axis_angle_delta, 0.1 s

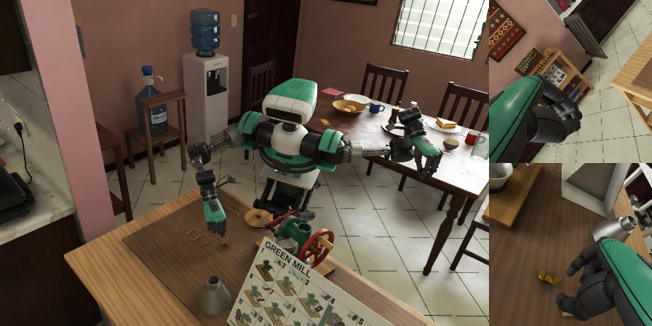R 636 -62 80, -4 1 -100, 64 76 -2, 16, tips 15 25 124, 15 68 125, 6 43 74, -10 41 66, -22 39 60. L 311 579 369, 16 18 -97, -66 -71 -24, 0, tips 15 -43 124, 23 -52 125, 7 -51 125, -10 -41 60, -21 -40 54. Base. Camera 1529 456 1026, -77 -37 -52, -45 89 4

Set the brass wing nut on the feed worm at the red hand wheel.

right position: 0.4 0.2 -0.4; rotation: -0.40 -0.63 0.67 2.5; gripper: 1.6; thumb: 0.0 0.0 0.0; index: 0.0 0.0 0.0; middle: 0.0 0.0 0.0; ring: 0.0 0.0 0.0; little: 0.0 0.0 0.0
left position: 0.0 0.0 0.0; thumb: 0.0 -0.3 -0.1; index: 0.0 0.1 0.0; middle: 0.0 0.2 -0.1; ring: 0.0 0.0 0.0; little: 0.1 0.0 0.1
base: 0.0 0.0 0.0
